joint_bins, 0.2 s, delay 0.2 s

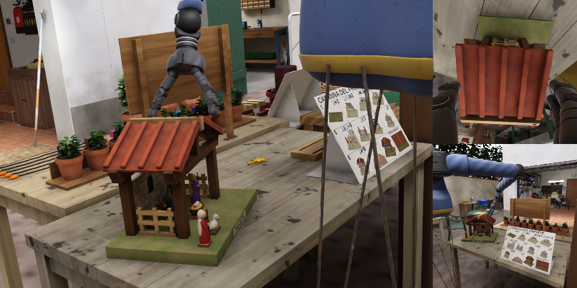R joints 91 30 -108 99 -56 18 -50, 708 -3 291, -23 38 -90, -86 -51 1, 152, tips 0 -92 177, 15 90 178, -15 91 178. Torso joints 912. Base. Camera -355 817 554, 73 -64 -26, -67 -73 -9

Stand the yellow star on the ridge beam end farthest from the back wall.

130 130 127 127 125 129 127 224 128 132 128 128 124 128 128 124 128 128 128 128 128
